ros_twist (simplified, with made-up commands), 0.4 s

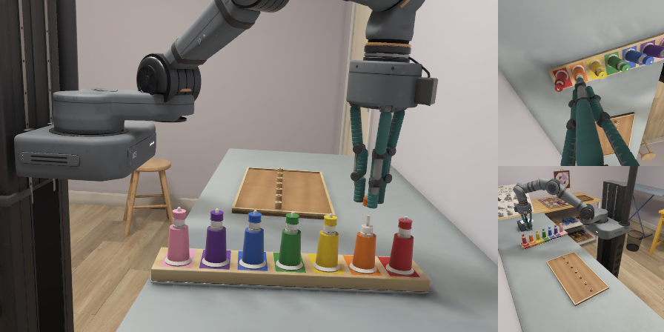R 584 -233 144, -1 0 -100, -87 -50 1, 18. Base. Camera 431 -923 335, -5 97 -22, 100 6 5

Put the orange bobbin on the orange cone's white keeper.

twist: {linear: {x: 0.000, y: -0.003, z: -0.011}, angular: {x: 0.00, y: 0.00, z: 0.00}}
gripper: {position: 0.013}
cmd_vel: {linear: {x: 0.000, y: 0.000}, angular: {z: 0.000}}
